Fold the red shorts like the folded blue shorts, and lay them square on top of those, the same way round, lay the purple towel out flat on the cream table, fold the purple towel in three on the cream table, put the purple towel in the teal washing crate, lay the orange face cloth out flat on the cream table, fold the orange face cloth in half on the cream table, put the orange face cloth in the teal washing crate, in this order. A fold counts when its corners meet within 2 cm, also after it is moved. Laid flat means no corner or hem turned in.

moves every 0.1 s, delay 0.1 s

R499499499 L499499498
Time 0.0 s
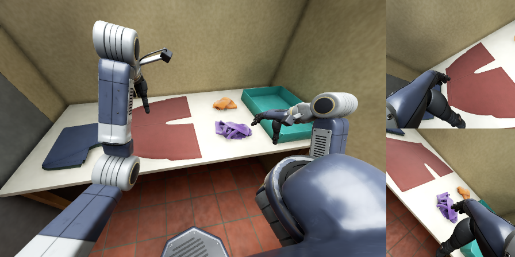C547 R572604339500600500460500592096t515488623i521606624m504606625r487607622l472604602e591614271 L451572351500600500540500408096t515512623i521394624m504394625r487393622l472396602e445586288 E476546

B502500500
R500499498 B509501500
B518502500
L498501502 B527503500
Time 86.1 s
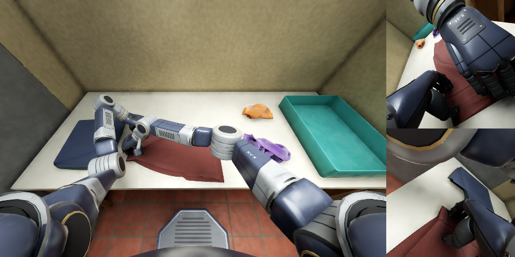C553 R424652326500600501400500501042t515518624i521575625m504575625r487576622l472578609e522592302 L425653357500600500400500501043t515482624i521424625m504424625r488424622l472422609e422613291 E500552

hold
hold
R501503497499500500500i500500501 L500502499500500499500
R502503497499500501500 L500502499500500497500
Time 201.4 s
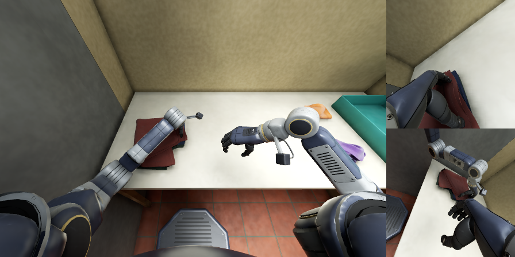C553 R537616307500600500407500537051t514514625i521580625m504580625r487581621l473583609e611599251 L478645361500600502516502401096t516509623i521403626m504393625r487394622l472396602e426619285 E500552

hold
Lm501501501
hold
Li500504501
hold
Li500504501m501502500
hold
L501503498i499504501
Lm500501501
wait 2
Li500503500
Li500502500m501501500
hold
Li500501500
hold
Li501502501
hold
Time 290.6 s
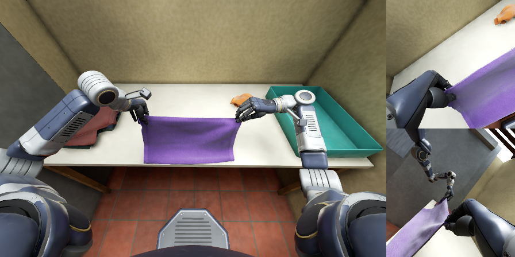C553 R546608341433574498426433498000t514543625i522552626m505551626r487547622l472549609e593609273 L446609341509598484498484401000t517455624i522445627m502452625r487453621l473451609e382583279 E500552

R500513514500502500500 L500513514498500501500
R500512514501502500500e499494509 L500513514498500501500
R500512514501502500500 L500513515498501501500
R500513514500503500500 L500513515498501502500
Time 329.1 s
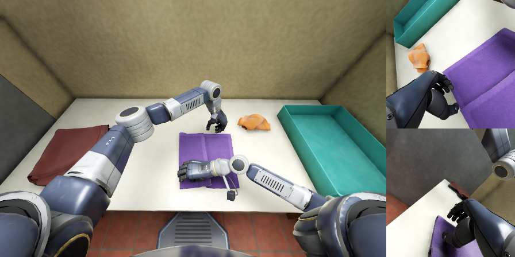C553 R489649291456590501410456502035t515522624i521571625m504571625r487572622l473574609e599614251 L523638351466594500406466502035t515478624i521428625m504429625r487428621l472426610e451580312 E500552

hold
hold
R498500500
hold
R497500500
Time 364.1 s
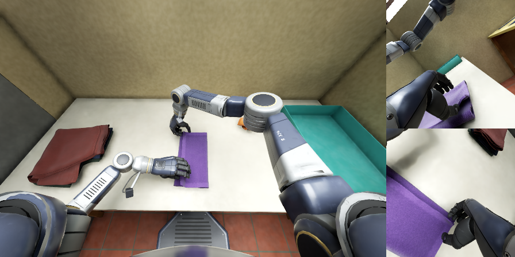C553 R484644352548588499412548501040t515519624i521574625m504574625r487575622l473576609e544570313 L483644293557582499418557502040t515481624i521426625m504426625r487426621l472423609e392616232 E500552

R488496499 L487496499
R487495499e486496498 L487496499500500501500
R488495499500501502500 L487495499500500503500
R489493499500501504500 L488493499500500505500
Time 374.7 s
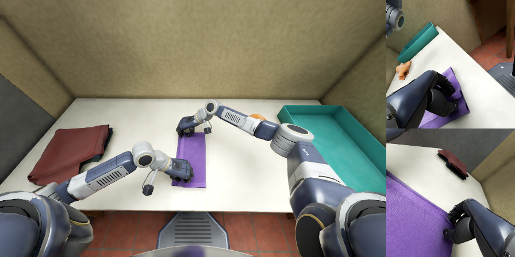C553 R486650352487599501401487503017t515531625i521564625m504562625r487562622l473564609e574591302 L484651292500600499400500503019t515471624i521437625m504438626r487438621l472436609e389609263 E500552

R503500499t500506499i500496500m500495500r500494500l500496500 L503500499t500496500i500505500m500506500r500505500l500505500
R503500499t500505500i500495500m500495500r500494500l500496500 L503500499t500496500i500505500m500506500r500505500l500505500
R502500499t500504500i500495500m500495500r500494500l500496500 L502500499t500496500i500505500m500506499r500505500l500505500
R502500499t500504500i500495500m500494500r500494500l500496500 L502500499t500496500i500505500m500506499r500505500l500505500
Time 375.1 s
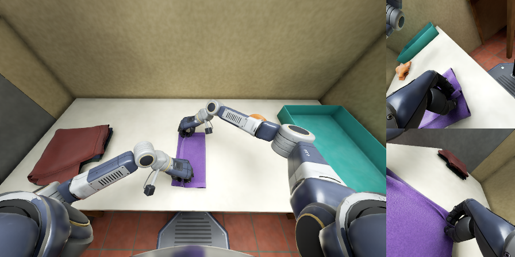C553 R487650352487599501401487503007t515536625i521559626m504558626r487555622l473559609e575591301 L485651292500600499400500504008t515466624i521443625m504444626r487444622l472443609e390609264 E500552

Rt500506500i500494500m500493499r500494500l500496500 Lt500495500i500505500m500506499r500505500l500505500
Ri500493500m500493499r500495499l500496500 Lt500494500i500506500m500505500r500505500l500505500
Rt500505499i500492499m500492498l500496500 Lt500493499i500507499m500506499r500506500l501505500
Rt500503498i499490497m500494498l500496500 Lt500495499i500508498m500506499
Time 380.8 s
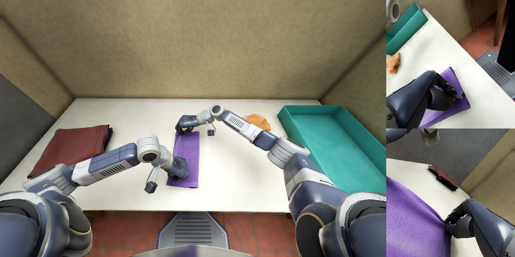C553 R480647352462592501408462504000t515541625i522555627m505553627r487547622l473549609e574602295 L477647292475597501403475503000t516463625i522449626m508450626r487453622l473451609e392604274 E500552

R500507499e498500500 L500507499
R500505500 L500506499
R500505499 L500505499
R501504499 L500503499
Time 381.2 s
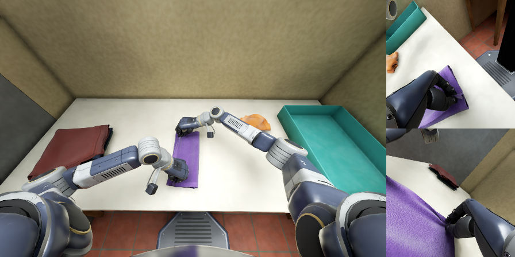C553 R480650352461592501408461504000t515541625i522555627m505553627r487547622l473549609e573602295 L477650292475597501403475503000t516463625i522449626m508450626r487453622l473451609e391605273 E500552

hold
L501501499
hold
hold
R500501499t505538478i497475488m500486492 L499500499t504459477i496523489
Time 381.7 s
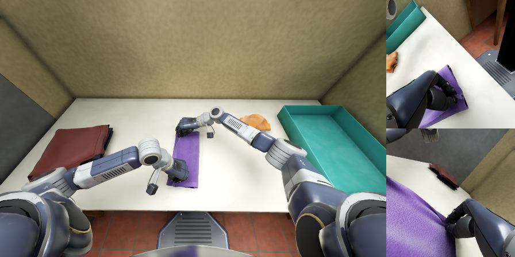C553 R480650352461592501408461504000t515542625i521555627m505553627r487547622l473549609e573603295 L477650292475597501403475503000t516463625i522449626m508450626r487453622l473451609e391605273 E500552

R498500499t503526487i498485493m500494495r500507501l498507501 L498499499t502471486i498512494m496505496r500493501l498493501
R498499499t501499498i499507500m501510498r499516501l498516502 L498499499t500497496i499492500m497490499r499479502l497484502
R498499500t500479500i500519499m502520499r499524500l499523501 L497499499t499516499i499482500m498477500r498472502l499477501
R497499500t501474500i500520499m501515499r500517500l501522499 L497499499t499521500i499479500m499480500r500481500l501479499
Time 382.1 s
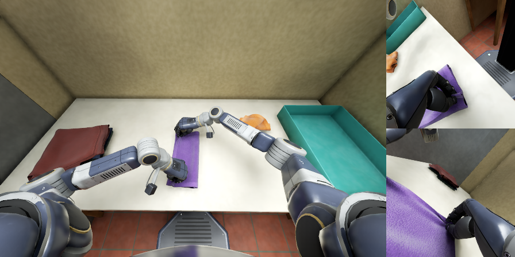C553 R479650352462592501408462504008t515539623i521561626m504563625r486562622l471564611e573602296 L475650292475597501403475503008t515464623i522442626m505440625r486436624l470437611e390605272 E500552

R497498499t500473500i500516498m501514499r501509499 L498499500t499522500i499478498m499481499r502492498
R498499499t500479500i500506500m501506500r501507499l501507499 L498499500t500509500i499483498m498486499r502493497l501493499
R499500499t500483500i500501500 L498500500t500501500i499487498m499489499
R499500499i500499500r500504500 L498500499r500496499
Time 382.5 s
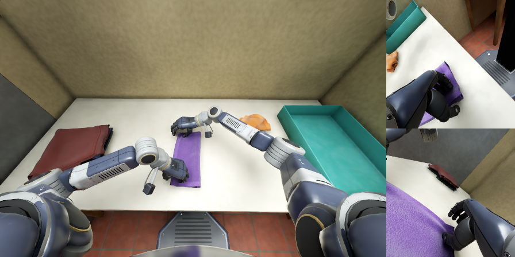C553 R478649352461592501408461504043t515518623i521576626m504575625r487574621l472578609e572602297 L474650292476597501403476503047t515483624i520421624m503421624r488424621l472423609e390604272 E500552

R499501499t500489500 L498500499i500496500r500500501
R499501499t500491501 L498499500i500498501m500499501r500502501
R498501499t500493501 L497499500i500501501m500501501
R498500499t500495501 L497500499i500503502m500503501
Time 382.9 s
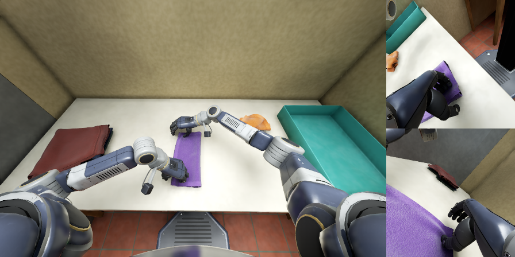C553 R476649352462592501408462504048t515513623i521575625m504575625r487576622l472578609e571602297 L473649292476597501403476503049t515482624i520417624m503418624r488424622l472423609e389604271 E500552

R498501499t499497501 L497500499i501504502m500504501
R498501499t499499501 Li501504501m500505501
R498500499t499501501 L498500500i501504501m501504501
Rt499502501 L498500500i500504500m501504500
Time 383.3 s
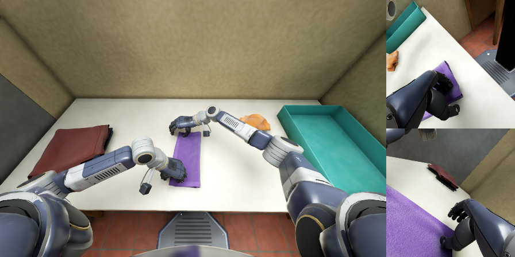C553 R476648352462592501408462504049t515512624i521575625m504575625r487576622l472578609e570601298 L472649292476597501403476503044t515482624i521422626m504423626r488424622l472423609e388603270 E500552

Rt499503501 Li500503500
Rt499504500 Li500503500m500502500
Rt499504500 Li500502500m500502500
Rt500504500 Lm500501500
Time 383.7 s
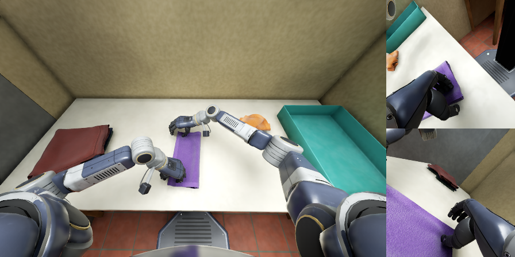C553 R475648352462592501408462504045t514516625i521575625m504575625r487576622l472578609e570601297 L472649292476597501403476503041t515482624i521426626m504426626r488424622l472423609e388603270 E500552

Rt500503500
hold
Li500500499
Lm500499500
Rt500501499 L499500499
Li500499500
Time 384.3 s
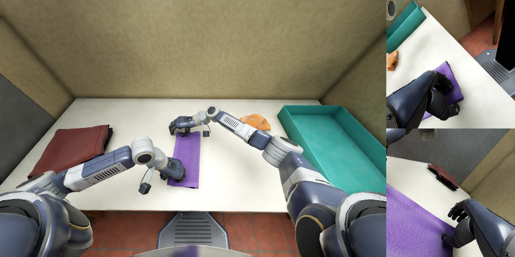C553 R475648352462592501408462504042t514519625i521575625m504575625r487576622l472578609e570601297 L472649292475597501403475503041t515481624i521426625m504425625r488424622l472423609e388603269 E500552

Rt501500499
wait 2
R500499498 L500499499m499499499
R499497498t501499501 L500497499
R499496499 L499496499i500499501
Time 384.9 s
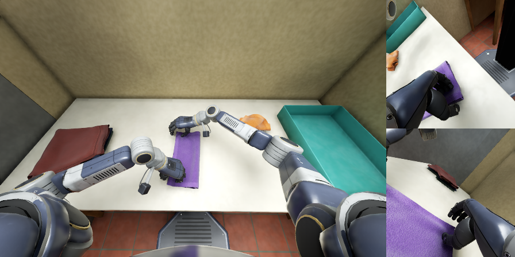C553 R475648352462592501408462504042t515519624i521575625m504575625r487576622l472578609e571601297 L471649292476597501403476503042t515481624i521425625m504425625r488424622l472423609e387603269 E500552

R499494499 L499495499
R499492499 L499493499m501500501
R499491499 L499492499i500501500
R499491499 L499491499
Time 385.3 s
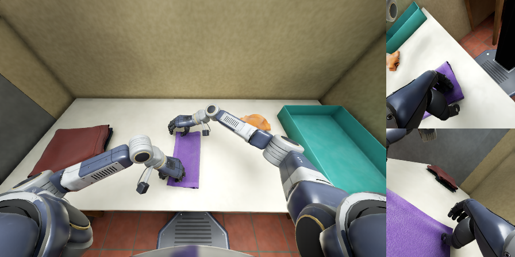C553 R475645352462592501408462504042t516518625i521575625m504575625r487576622l472578609e571600298 L471646292475597501403475503042t515481624i521424626m504424625r488424622l472423609e387602270 E500552

R499491500t499500500 L499491499m500501500
R499492499e501494504 L499493499
R499493499 L499494499e498495504
R499495499 L499495499
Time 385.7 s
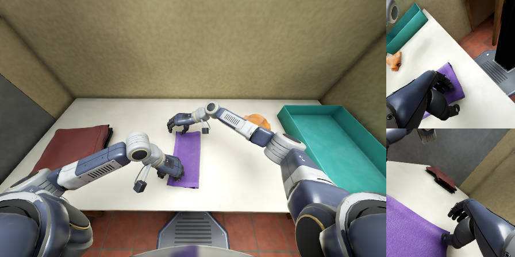C553 R474642352462592501408462504042t515518625i521575625m504575625r487576622l472578609e572598299 L470642292475597501403475503042t515481624i521425626m504425625r488424622l472423609e386600271 E500552

R499497499 L500497499
R500498499
hold
hold
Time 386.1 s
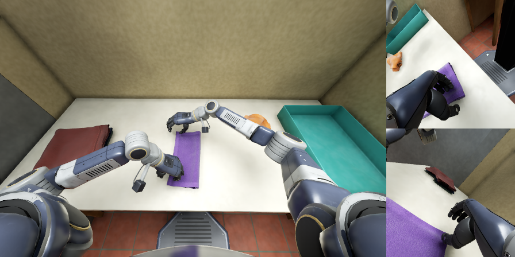C553 R474641352462592501408462504042t515518625i521575625m504575625r487576622l472578609e572598299 L470642292475597501403475503042t515481624i521425626m504425625r488424622l472423609e386600271 E500552

R501500499501500499500 L500499500500500499500
R501500499500500498500 L500500500500501498500
R501500499500500496500 L501501500500501496500
R500501499500500494500 L501501500500500495500
R500501498500500493500 L500501499499500494500
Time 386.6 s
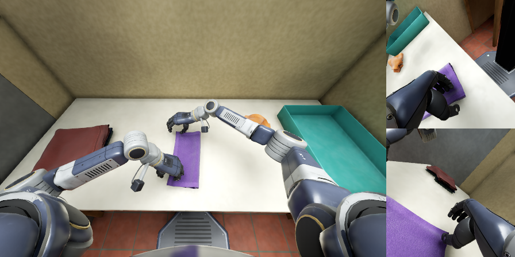C553 R474641352466594501406466504042t515518625i521575625m504575625r487576622l472578609e571595301 L470642292480598501402480504042t515481624i521425626m504425625r488424622l472423609e385601268 E500552

R501502498500500491500 L500502499499501493500
R501502499500500490500 L500503500500501492500
R501503499500500489500 L500503501500501491500
R501504499500501488500 L501503501500501490500
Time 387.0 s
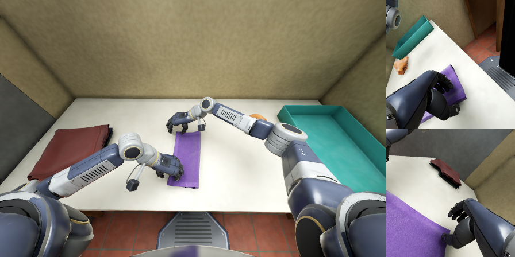C553 R475643352480598501402480504042t515518625i521575625m504575625r487576622l472578609e569589305 L471643293491600500401491506042t515481624i521425626m504425625r488424622l472423609e383603259 E500552

R501504499500501488500e488480511 L500504500500501490500
R501504499500500488500 L500504499499502490500
R500503499500500489500 L500504500499502490500
R500504499500500489500 L500504500500501490500
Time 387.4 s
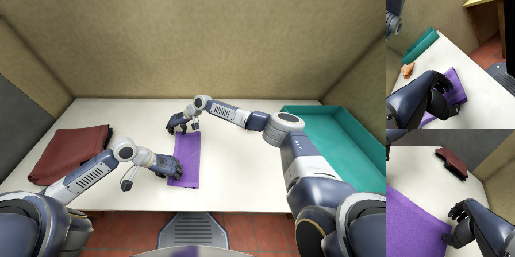C553 R476645352498600500400498504042t515518625i521575625m504575625r487576622l472578609e564581309 L471645293507600499401507508042t515481624i521425626m504425625r488424622l472423609e383606250 E500552

R501504499500500489500 L500505500500501491500
R500504498500500490500 L500505500500501493500
R500505499500500493500 L500505499500501495500
R501505499 L500505499
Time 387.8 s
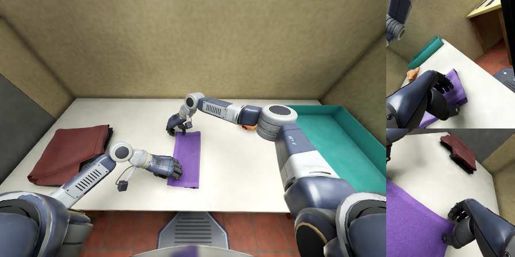C553 R476647352514599500401514505042t515518625i521575625m504575625r487576622l472578609e557578311 L471647294520598498402520509042t515481624i521425626m504425625r488424622l472423609e385609244 E500552

R502505499 L501505499499500499500
R502505499500500500500 L502505499
R502505499 L502506498
R501505499 L501505499
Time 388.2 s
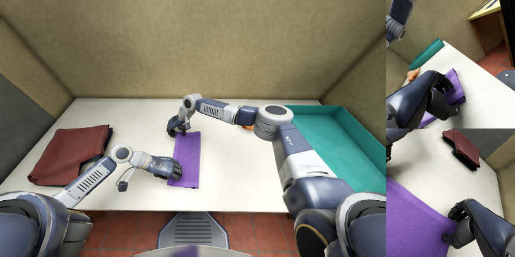C553 R477650352515599499401515505042t515518625i521575625m504575625r487576622l472578609e557579311 L472650293521598497403521509042t515481624i521425626m504425625r488424622l472423609e386610243 E500552

R501505499 L500504499
R500504499 L500504499
R501503499 L501503499
L501502499
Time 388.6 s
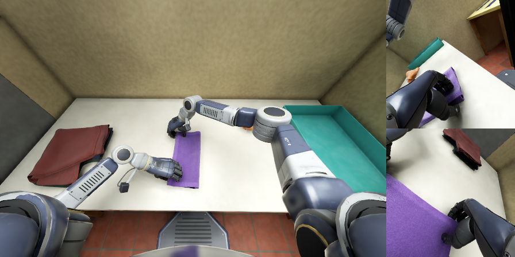C553 R477652352515599499401515505043t515518625i521575625m504575625r487576622l472578609e556580311 L472652293521598497403521509042t515481624i521425626m504425625r488424622l472423609e386610243 E500552

R501501499t501501500 L501503499
Li500500499
hold
hold
Ri500500501
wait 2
R502502499500500499500t501505500i500496500m500496500r500496500l500496500 L502503499500500499500t500496501i500503501m500504500r500504500l500503500
